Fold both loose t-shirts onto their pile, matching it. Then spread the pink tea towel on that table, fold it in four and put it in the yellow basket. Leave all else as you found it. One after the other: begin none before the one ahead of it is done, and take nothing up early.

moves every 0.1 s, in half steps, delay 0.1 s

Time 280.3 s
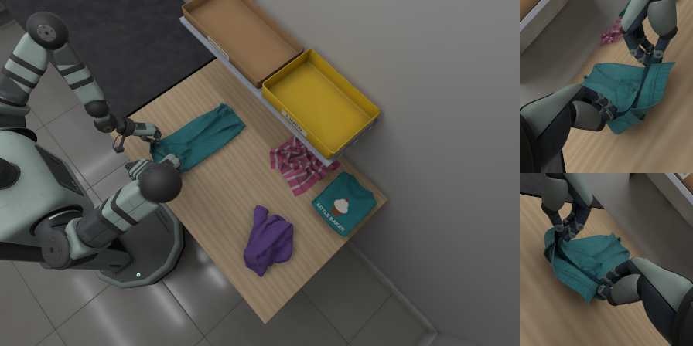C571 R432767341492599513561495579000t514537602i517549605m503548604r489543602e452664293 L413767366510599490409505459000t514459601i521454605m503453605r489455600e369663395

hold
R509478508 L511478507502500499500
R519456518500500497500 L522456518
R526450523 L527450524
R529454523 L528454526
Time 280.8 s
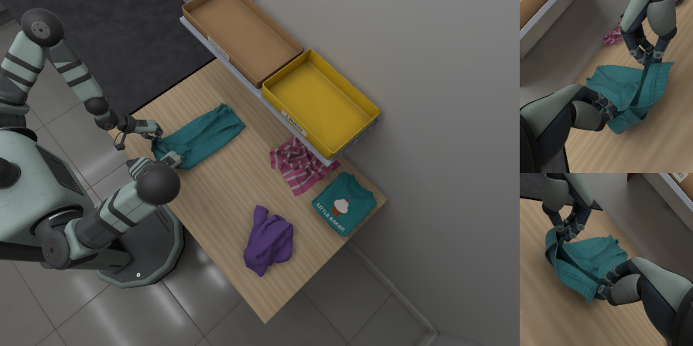C571 R436760344493599513561494579000t514537602i517549605m503548604r489543602e451658289 L417760370511599490409506459000t514459601i521454605m503453605r490455600e364657395

R534456527 L532458528
R538462529 L536462530
R540466532 L539464533502498499500
R542468533e507500479 L540468534
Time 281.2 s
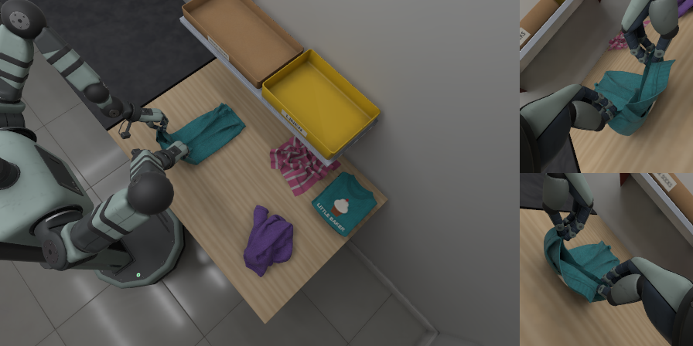C571 R443753350493599513561494579000t514537602i517549605m503548604r489543602e450654282 L424753376511599490409506459000t514459601i521454605m503453605r490455600e359652395

R543472532 L540472537
R545478534 L543476538
R546484535 L544482536e503514510
R547490537502500499500 L545490538e509520511
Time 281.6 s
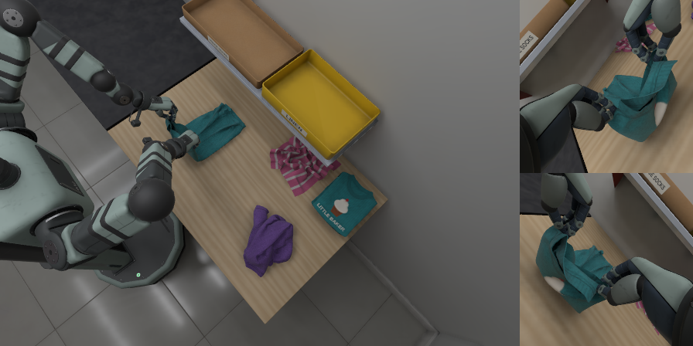C571 R454747358493599513561494579000t514537602i517549605m503548604r489543602e451655281 L434747385511599491409507459000t514459601i521454605m503453605r490455600e358653396

R547496537 L545496538499500498500e518520506
R547500537 L547500537e524520501
R546506535 L546506535e528526500
R545512534 L546512535e530532502
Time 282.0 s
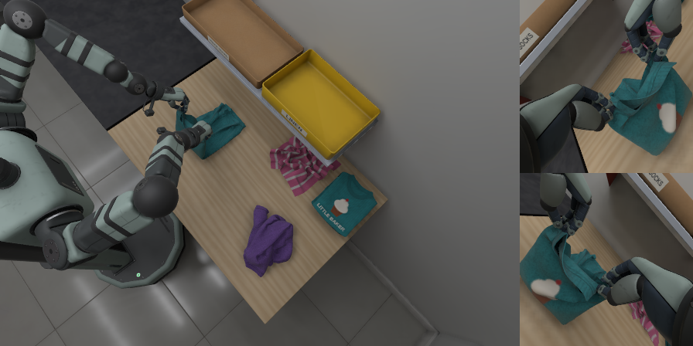C571 R463747366493599513561494579000t514537602i517549605m503548604r489543602e453659284 L444747393512599490409507459000t514459601i521454605m503453605r490455600e362657397

R543516535 L545516534
R542520533 L542520530
R538526531 L536526530
R535528528 L535530528
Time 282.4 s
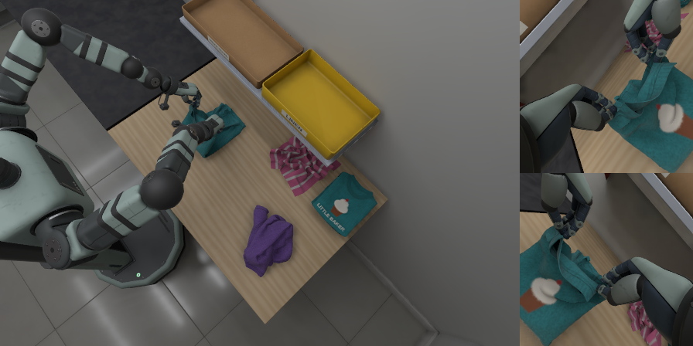C571 R473751373493599513561494579000t514537602i517549605m503548604r489543602e454665290 L453751400512599490409507459000t514459601i521454605m503453605r490455600e368664397

R534532527 L534534527
R531534524 L531534524
R527536522 L527536522
R525536519 L525536519
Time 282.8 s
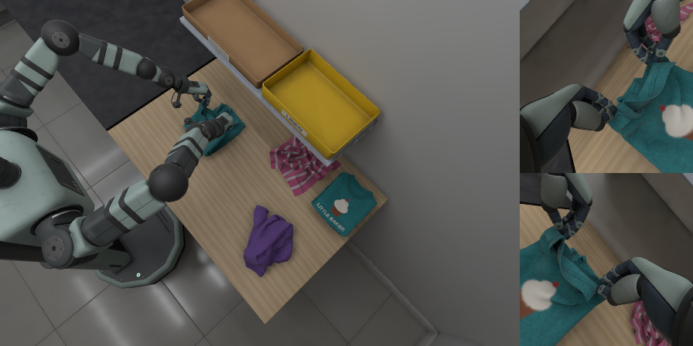C571 R481759379493599513561494579000t514537602i517549605m503548604r489543602e454674297 L461758407512599490409507459000t514459601i521454605m503453605r490455600e375674396

R522538518 L522538518
R520538515502500499500 L520538515
R516536513 L516536513499498498500
R514534512 L513534510
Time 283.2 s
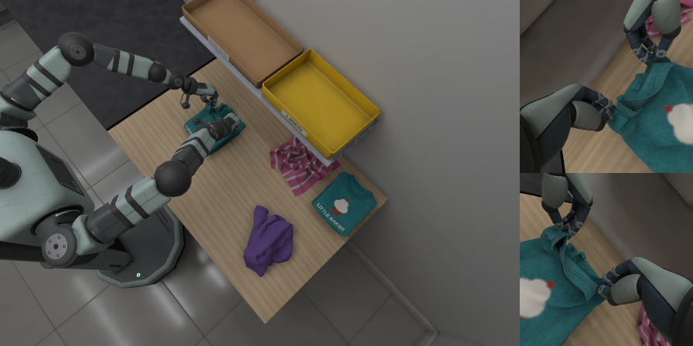C571 R486767383493599514561493579000t514538602i517549605m503548604r489543602e454683301 L466767411512599490409507460000t514459601i521454605m503453605r489455600e379683395

R512532508 L510532510
R509530505 L509530508502500499500
R507528505 L508528504
R505524503 L505524503
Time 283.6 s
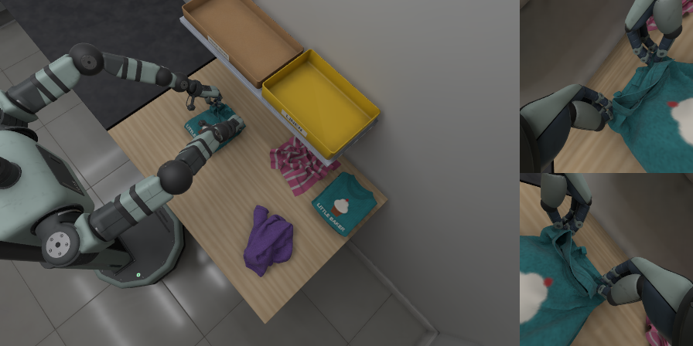C571 R489775386494599514561493579000t514538602i517549605m503548604r489543602e453691304 L469775413512599490409507459000t514459601i521454605m503453605r490455600e382691393

R501514502 L501514502
hold
R498498497
hold
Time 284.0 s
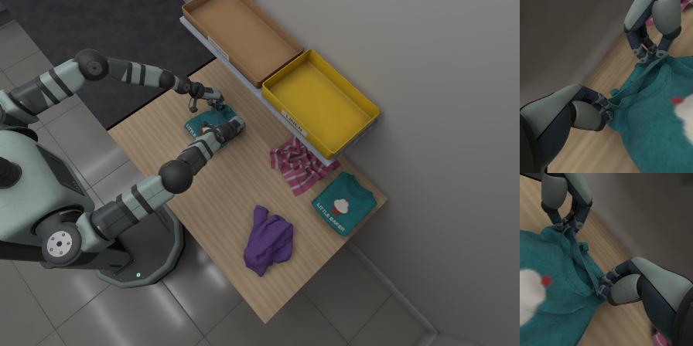C571 R489777386494599514561493579000t514538602i517549605m503548604r489543602e453693305 L470777413513599490409508459000t514459601i521454605m503453605r490455600e383693393

hold
hold
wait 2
R507500505 L507500505
R514502512t502519490i500484493m500493497 L514502512m501508496
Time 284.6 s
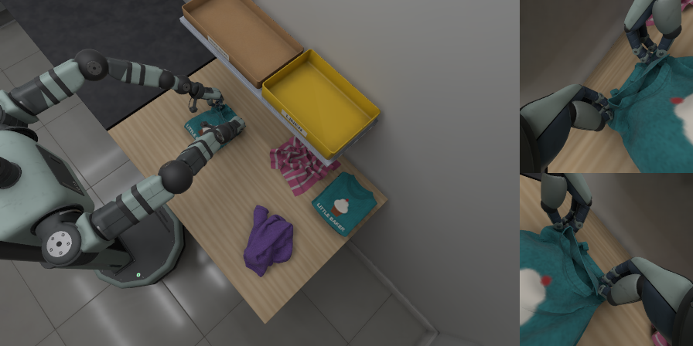C571 R490777386494599514561493579000t514538602i517549605m503548604r489543602e452694306 L470777414513599490409508459000t514459601i521454605m503453605r490455600e383694392

R514502512t501514494i500487495m500495498 L514502512t502488494i496513494m501506497r500500501
R511500507t500512495i500488496 L509500508t500501501i497505498m500502499r500498501
R505496503t499507497i500491497m501497499r500502500 L505498503t499512503i498497500m500497500r500495501
R501496502t499499501i500496499m501500500r500505500 L501498502t500512504i498498500m500498500r500497501
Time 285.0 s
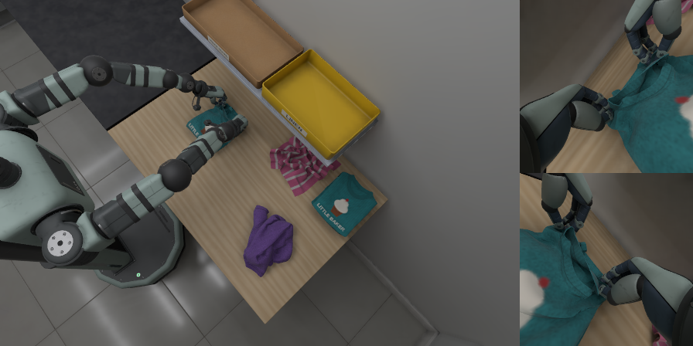C571 R493778389494599514561493579000t515537602i517549606m503548605r489543602e451697308 L473777416512599490409508459000t513459601i519453605m503453605r489453601e385698390

R500498500t498489502i500504499m500505500r501507500 Lt500516504i498495500m500495500r500495501
R503500500t498492502i500501500m500502500r500505500 L500498500t500507501i499498500m500498500r500498500
R504498502502500499500t498489501i500505500m500505500r500507500 L502498503t500505500i500496500m500496500r500496500
R504498502504500499500t499495500i500502500m500502500r500504500 L504498505500498497500t500500499i500499500m500499500r500499500
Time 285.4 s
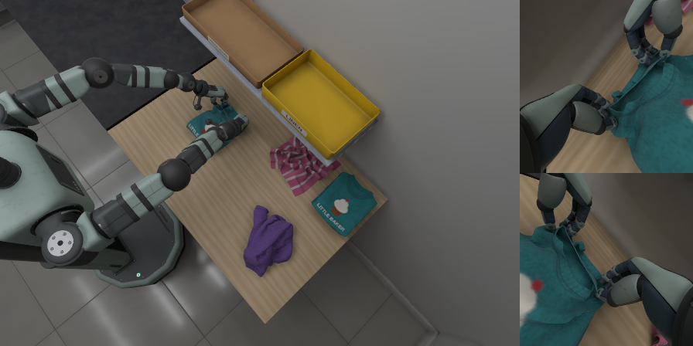C571 R494778389494599514561493579009t513529604i518551605m503551605r489549602e450698308 L474777417513599490409508459012t513473605i517449605m503449605r489449602e385699389

R507496502506500498500t500495500i500504500m500505500r500506500 L505498506502498493500t500503500i500496500m500496500r500496500
R509496505506500495500t500499500i500501500m500502500r500502500 L506496508504498492500t500501500i500498500m500498500r500498500
R513496507508500494500t500496500i500504500m500504500r500504500 L507494512504498492500t500505500i500495500m500496500r500495500
R515492506508500494500t500498500i500502500m500502500r500502500 L510492513504498492500t500502500i500498500m500499500r500498500
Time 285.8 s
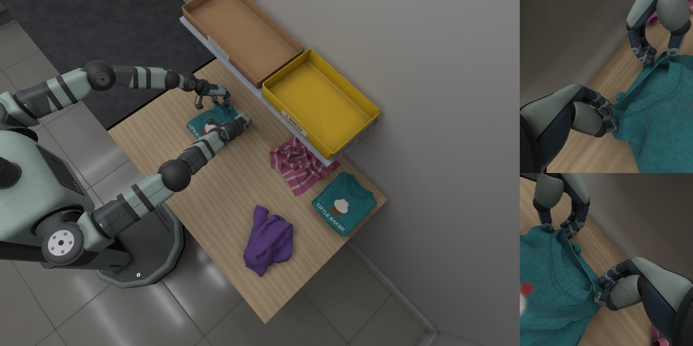C571 R496778391496598518561488579017t513524604i518554605m504555605r489555602e450701308 L476777419517598492410512458017t513475604i517446605m503445605r489445602e385702389

R521478507511500491500t500495500i500505500m500505500r500505500 L512480516506498488500t500505500i500496500m500496500r500496500
R521462507514500489500t500498500i500502500m500502500r500502500 L512462518508496484500t500502500i500499500m500498500r500499500
R509448498511500491500t500496500i500505500m500504500r500504500 L500446510506496488500t500505500i500496500m500495500r500496500
R493442488t500493500i500507500m500506500r500506500 L487442493503498495500t500507500i500493500m500493500r500493500
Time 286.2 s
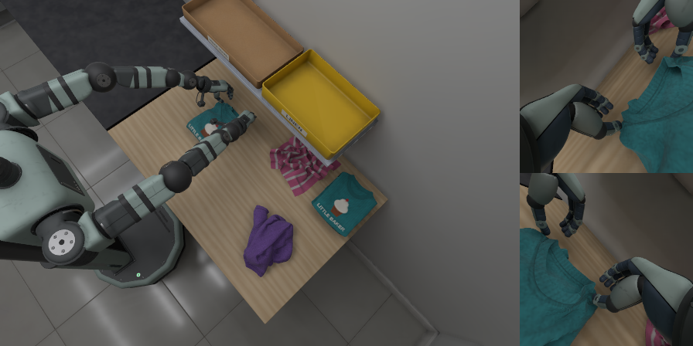C571 R501771393503596526559477577026t513520604i518559605m503559605r489559602e452698306 L479770423526596497413523457026t512480604i517442605m503441605r489441602e384699391

R481448479502500499500t500494500i500506500 L476448486
R472460474 L469460481
R468472472e514460469 L466470476
R465478469 L462476471500502500500e472460520
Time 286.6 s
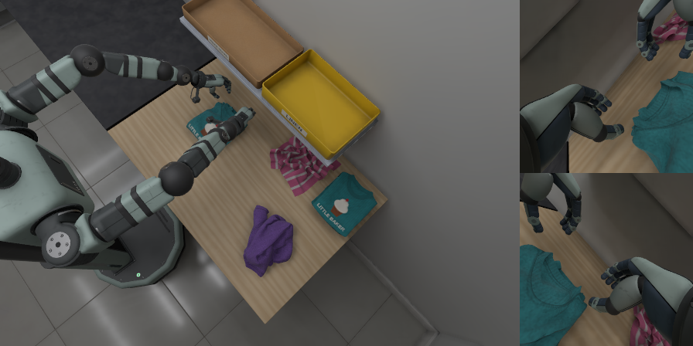C571 R497762389504596527559476577037t512515604i518565605m503564605r489565602e455685300 L475762420527596498413524457038t512486604i517435605m503435605r489435602e379685395

R459482464 L457480465
R455484462 L453484463
R452488462 L453488463
R454492465 L454492465
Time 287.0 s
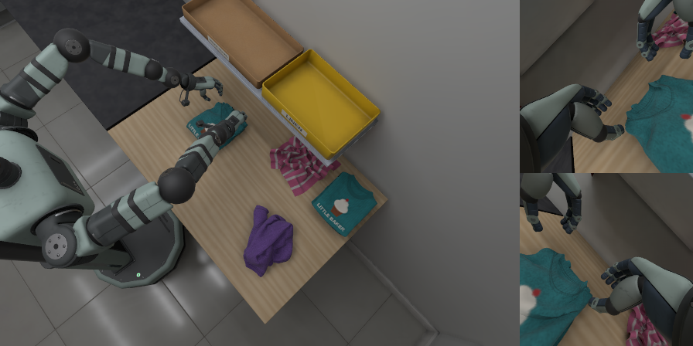C571 R487759381504596527559476577038t512514604i518565605m503565605r489565602e457677293 L464758412528596498413524457038t512486604i517435605m503435605r489435602e373676399

R462496471 L462496471
R474498480 L473498478500500500500
R486500488 L486498488
hold
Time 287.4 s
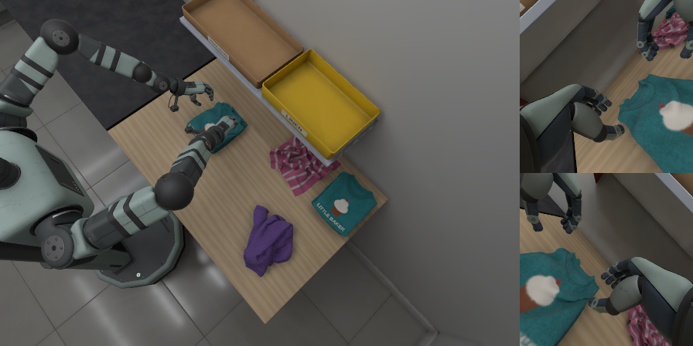C571 R481758377503596527559476577038t512514604i518565605m503565605r489565602e457673290 L459758407528596498413524457038t512486604i517435605m503435605r489435602e369672400

hold
hold
hold
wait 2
R499496498
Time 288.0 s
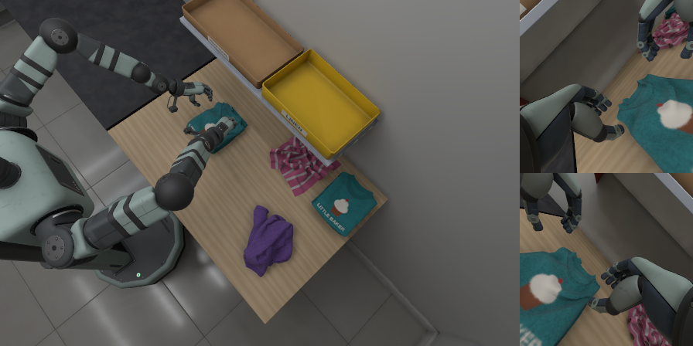C571 R481759377503596527559476577038t512514604i518565605m503565605r489565602e457673290 L459758407527596498413524457038t512486604i517435605m503435605r489435602e369672400

hold
hold
hold
R497516500495498504500 L498516491498500504500
R494534499492494506500 L496534485496500511500
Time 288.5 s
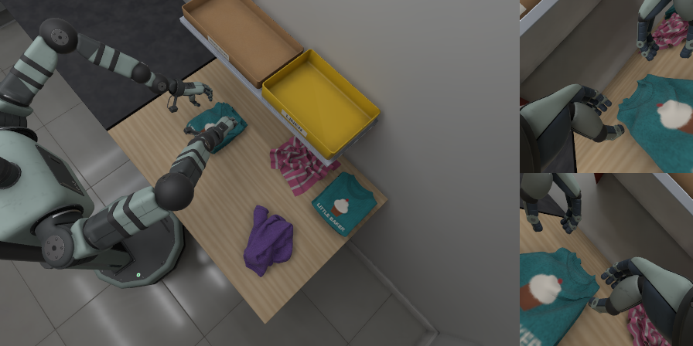C571 R481760377502597526559478578038t512514604i518565605m503565605r489565602e457674290 L458759407526596497413523457038t512486604i517435605m503435605r489435602e370673400

R493542501491492507500 L498542484494500512500
R493542501489494509500 L498542484494500512500
R493542501488494507500 L496542485494500512500
R493542501488494507500 L495540484494500512500
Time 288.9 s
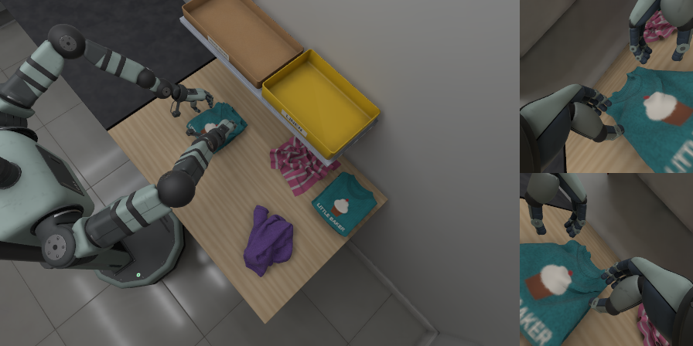C571 R480768377496598519557487581038t512514604i518565605m503565605r489565602e457679294 L458768404518598493411513456038t512486604i517435605m503435605r489435602e375678398

R493540501491494507500 L496540485494500512500
R493536501491494507500 L498538484494500512500
R494522499 L498522488
R496506498498498501500
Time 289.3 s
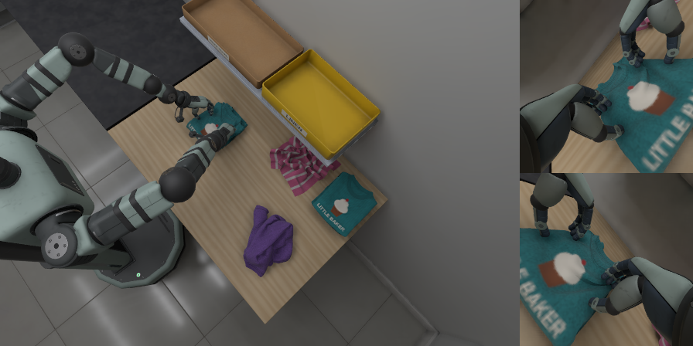C571 R478777377490599511553496585038t512514604i518565605m503565605r489565602e456684298 L458776401509599489410504456038t512486604i517435605m503435605r489435602e378682396

L497498500
hold
hold
hold
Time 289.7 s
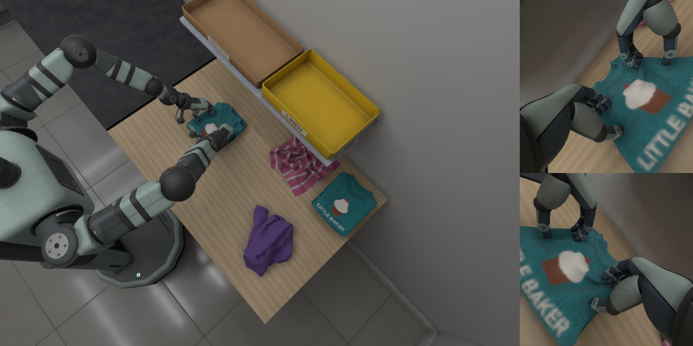C571 R478777377490599511553496585038t512514604i518565605m503565605r489565602e456684298 L458776401509599489410504456038t512486604i517435605m503435605r489435602e378682396

hold
R499500498
L498500497
R499502498 L498502497
R497502500 L499502498
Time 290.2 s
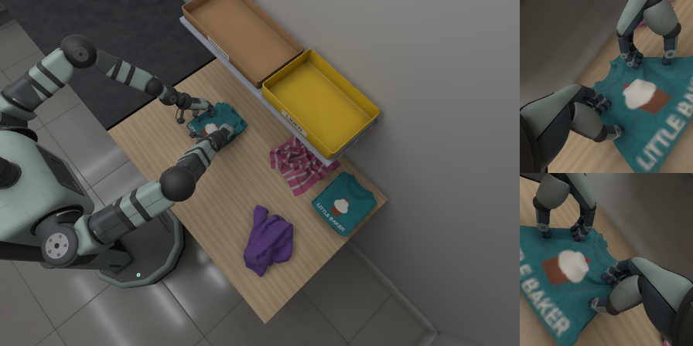C571 R478777377490599511553496585038t512514604i518565605m503565605r489565602e456685298 L457777401509599489410504456038t512486604i517435605m503435605r489435602e378682396

R497502500 L499502498
R497502500 L499502498
R499502498 L499502498
R499502498 L499502498
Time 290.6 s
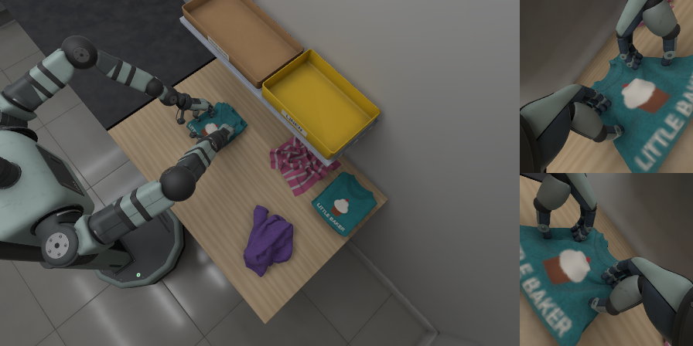C571 R478778377490599511553496585038t512514604i518565605m503565605r489565602e456685298 L458777401509599489410504456038t512486604i517435605m503435605r489435602e379683395

R499502498 L498502497
R496502498 L498502497
R496502498 L498502497
R497502500 L499502498
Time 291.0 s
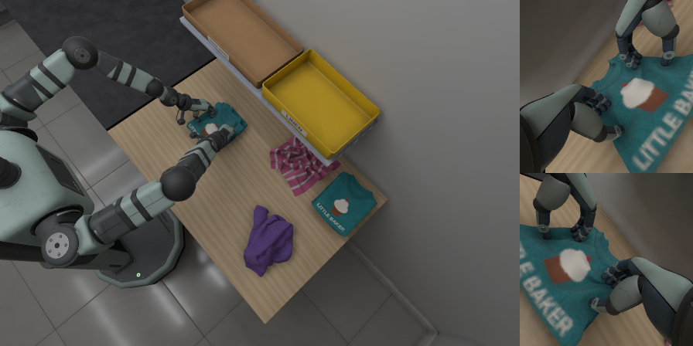C571 R478779377490599511553496585038t512514604i518565605m503565605r489565602e456686298 L458778400509599489410504456038t512486604i517435605m503435605r489435602e379683395

R499502498 L499502498
R499502498 L499502498
R499502498 L497502500
R497502500
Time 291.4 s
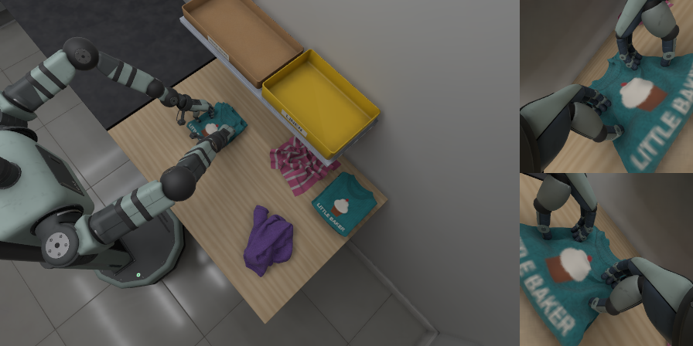C571 R478780377490599511553496585038t512514604i518565605m503565605r489565602e456686299 L458779401509599489410504456038t512486604i517435605m503435605r489435602e379684395

R497502500 L499500498
R497502500 L499500498
R499502498
R499502498 L499500498
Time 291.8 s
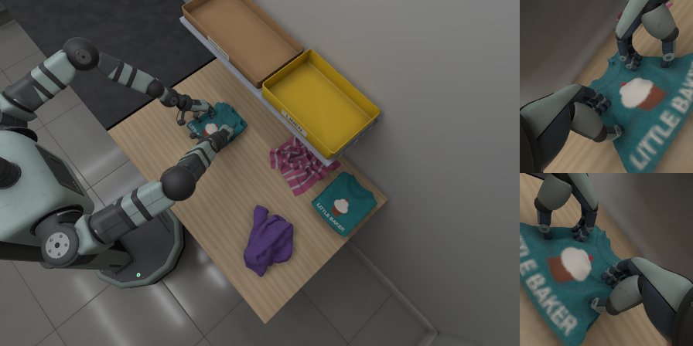C571 R478780377490599511553496585038t512514604i518565605m503565605r489565602e456687299 L458779401509599489410504456038t512486604i517435605m503435605r489435602e379684395

R499502498 L499502498
R497502500
R497502500
Li501501500m500500501
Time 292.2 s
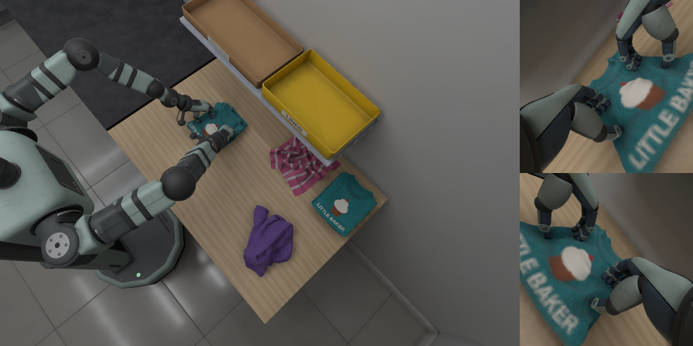C571 R478781377490599511553496585038t513514604i518565605m503565605r489565602e456688299 L458779401509599489410504456038t512486604i517435605m503435605r489435602e379685395

R498502497
Rm500500501
R499500498
Rt500499501
Lt501500501
L499502498i499500500
R497502500 Lm500499500
hold
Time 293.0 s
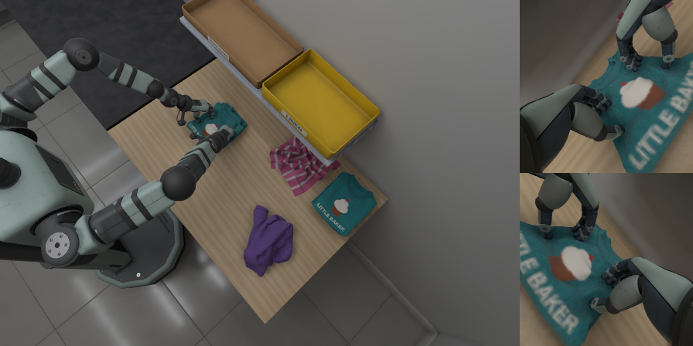C571 R478781377490599511553496585038t513514605i518565605m503564606r489565602e456688299 L458780400509599489410504456038t513486605i518436605m503436606r489435602e379685395

Rm500501500
hold
Rt500500499 L499502498t500501499m500500499
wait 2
Lt499500500
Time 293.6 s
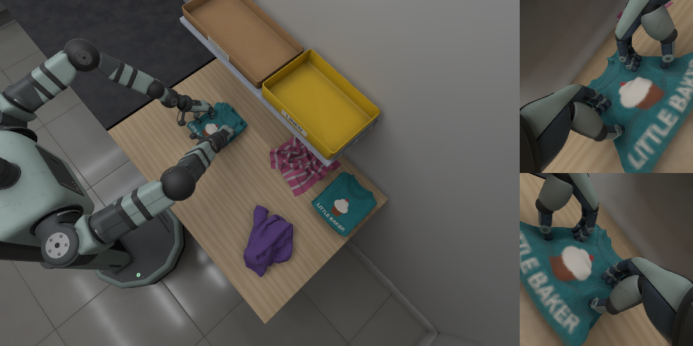C571 R478781377490599511553496585038t513514604i518565605m503565605r489565602e456688299 L458780400509599489410504456038t512486604i517436605m503435605r489435602e379685395

R498502497 Lt499500500
hold
Rm500501500 L499502498i501500500m500500501
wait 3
Rt501499501
hold
hold
Rt500499500
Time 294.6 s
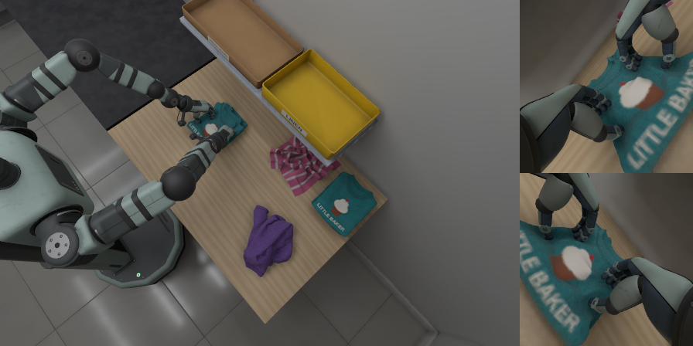C571 R478781377490599511553496585038t513514605i518565605m503565605r489565602e456688299 L458780400510599489410504456038t512486604i518436605m503435605r489435602e380685395

R497502500 Li499499499 B499500500
Rm499500500 B498500500
Lt500500501i499499500 B497500500
B497500500
Rm500499500 B497499500
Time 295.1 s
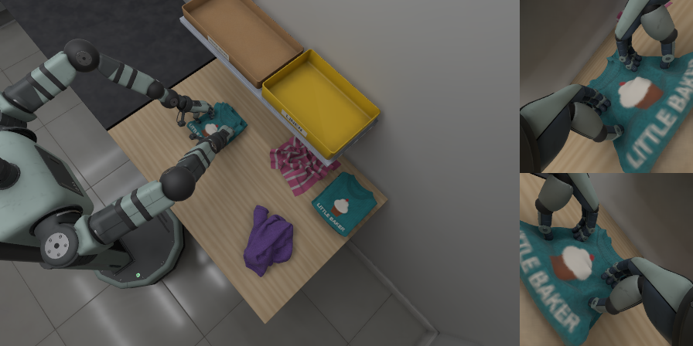C571 R477781377490599511553496585038t513514605i518565605m503565605r489565602e455688299 L457780400509599489410504456038t512485605i517434605m503435605r489435602e379685394

Rm501499500 Lt500501500i500501500 B497499500
Li501501500 B497500500
B496500500
L496500498 B496500500
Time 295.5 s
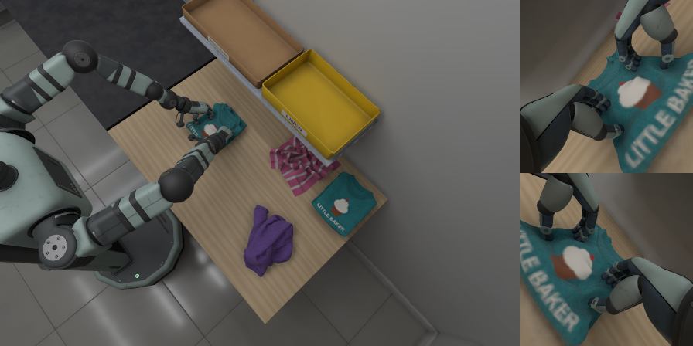C571 R476781376490599511553496585038t513514605i518565605m503565605r489565602e454688298 L457780399509599489410504456038t512485605i517435605m503435605r489435602e378685393

L496500498t500502500i500501501 B495500500
Rt500498500 B495500500
Rm500499501 B495499500
Li500502500 B495499500
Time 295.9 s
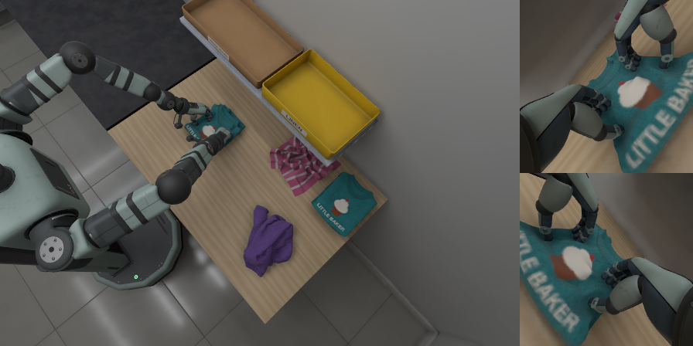C571 R474781375490599511553496585038t513514604i518565605m503565605r489565602e453688296 L454780397509599489410504456038t512486605i518435606m503435605r489435602e376685392

B495500500
Lt501502499i500501499 B495500500
Rm500499500 B495500500
B495500500
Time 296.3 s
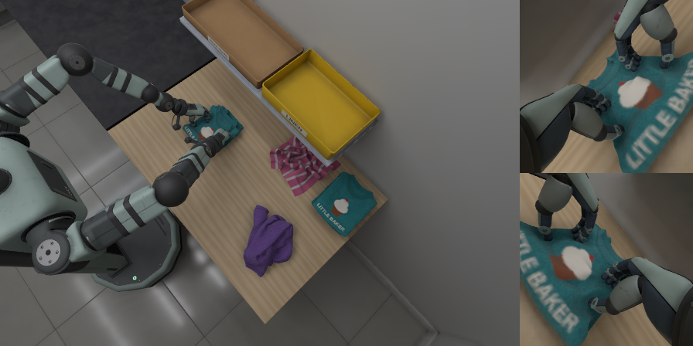C571 R473781373490599511553496585038t513514604i518565605m503565606r489565602e451688295 L453780396509599489410504456038t513486604i518436605m503435605r489435602e374685391

Rt499499500 B494500500
Rm500499499 B494499500
Lt500501501 B495499500
Lm500499499 B495500500
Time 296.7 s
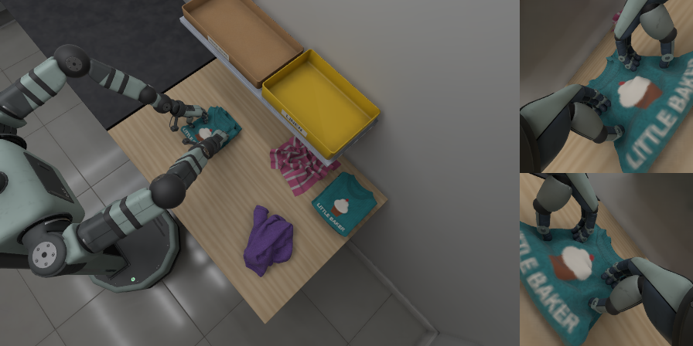C571 R471781371490599511553496585038t512514604i518565605m503564605r489565602e449688293 L451780394509599489410504456039t513487604i518436605m503435605r489435602e373685389

Lt500500501 B495500500
B495500500
Rt500498500m500500501 B495499500
Lm500500501 B495500500
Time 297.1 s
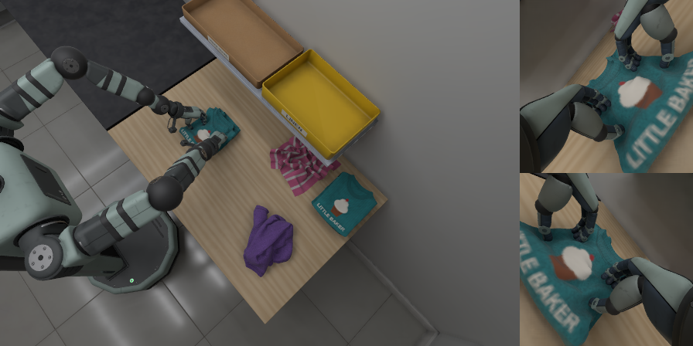C571 R469781370490599511553496585038t512514604i518565605m503564605r489565602e448688292 L449780393509599489410504456038t513486605i518436605m503435604r489435602e371685387

Li500500501 B496500500
B496500500
Rt501499501 B496499500
Rm500500499 Lt499501500 B497500500
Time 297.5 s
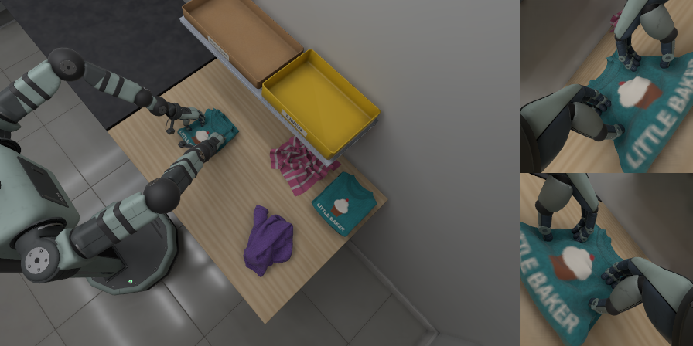C571 R468781369490599511553496585038t512514604i518565605m503565606r489565602e446688291 L448780392509599489410504456038t513486605i518435606m503435605r489435602e370685386

Li500500499 B497500500
hold
Rt500498500 B498500500
B498500500
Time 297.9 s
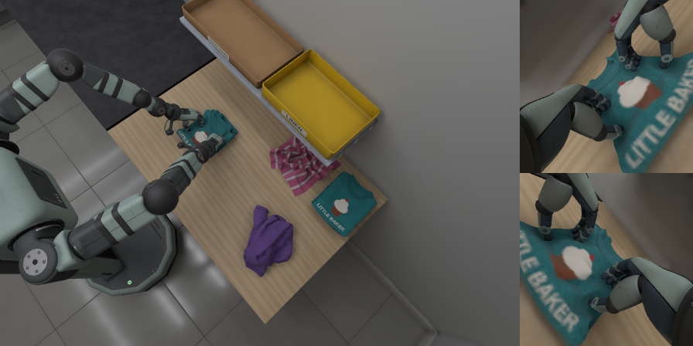C571 R467781368490599511553496585038t513514605i518565605m503565605r489565602e445688290 L447780391509599489410504456038t512486605i518435605m503435605r489435602e369685386

Rm500500501
B499500500
Rt500498499 Lt500501499
hold
